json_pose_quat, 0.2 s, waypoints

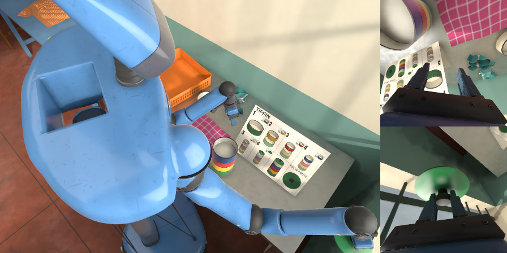R 566 -547 377, 40 -18 -90, 41 91 0, 32. L 487 145 253, 22 -5 -97, 23 97 0, 66. Base. Camera -23 -505 1298, 23 53 -81, 92 -40 -1
{"right": {"position": [0.566, -0.547, 0.377], "rotation": [0.219, 0.205, 0.953, -0.046], "gripper": 0.032}, "left": {"position": [0.487, 0.145, 0.253], "rotation": [0.113, 0.115, 0.987, -0.011], "gripper": 0.066}, "base": [0.000, 0.000, 0.000]}

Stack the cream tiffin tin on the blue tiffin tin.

{"right": {"position": [0.565, -0.546, 0.378], "gripper": 0.000}, "left": {"position": [0.515, 0.185, 0.230], "rotation": [0.069, 0.064, 0.996, -0.001]}}
